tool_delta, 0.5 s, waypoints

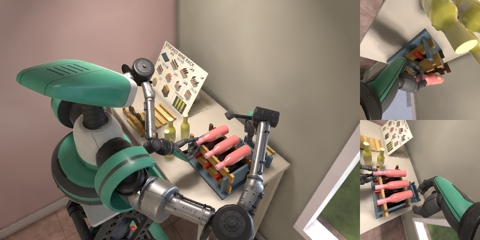R 256 761 695, 0 100 0, 18 0 98, 41, tips 15 18 124, 24 75 125, 7 75 125, -10 40 66, -21 39 60. L 77 924 799, 86 -9 50, -18 -97 14, 14, tips 19 -34 124, 23 -64 124, 4 -63 123, -10 -40 66, -22 -39 59. Base. Camera 1093, 0 70 71, 100 -1 0

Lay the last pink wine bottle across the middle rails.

R500499500500500500499t500500500i500500500m499500500l500500500 L503484498499500500486t500471488i498514496m500512494r500500500l501500500 B500500500
